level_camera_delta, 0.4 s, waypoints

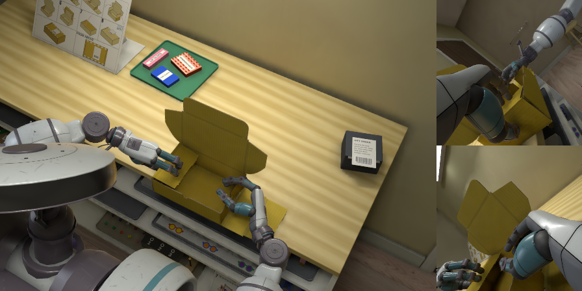R 55 1303 877, -85 10 51, 49 -19 85, 17, tips 27 43 152, 30 79 154, 7 82 154. L -125 1317 958, 58 81 7, -75 50 44, 53, tips 20 -22 153, 30 -96 154, 5 -94 154. Base. Camera 2206, 2 78 63, 100 -3 0

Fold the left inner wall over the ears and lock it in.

R500508500500500502506t494494501i500500500m499501500 L500509501503500506499t501501500i500500501m500505500 B500500500
